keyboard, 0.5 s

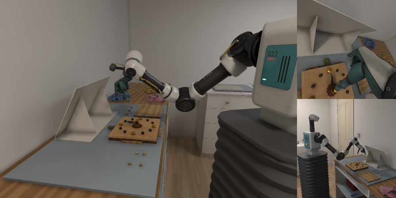R -143 233 830, 1 100 0, -65 1 76, 70, tips 15 -12 123, 16 101 125, 7 43 74, -10 40 66, -21 39 60. Base. Camera 434, 0 28 96, 100 0 0

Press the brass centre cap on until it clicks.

esc
